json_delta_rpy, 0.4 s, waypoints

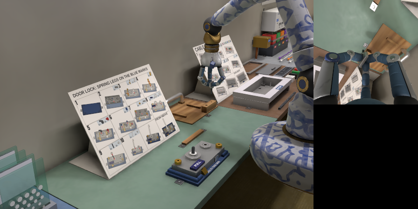R 464 -243 976, 1 -1 -100, 99 -17 1, 5, tips 0 -16 133, 7 4 133, -7 4 133. Base. Camera 68 1091 1426, 41 -84 -36, -90 -43 -2

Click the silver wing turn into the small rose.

{"arm": {"position": {"x": -38.6, "y": 161.1, "z": -27.1}, "rotation": {"roll": 0.6, "pitch": 0.2, "yaw": 0.8}, "grip": 0.00, "thumb": {"thumb_x": 0.0, "thumb_y": 4.2, "thumb_z": -2.2}, "index": {"index_x": -6.0, "index_y": -3.7, "index_z": -4.3}, "middle": {"middle_x": 5.3, "middle_y": -3.3, "middle_z": -4.0}}}
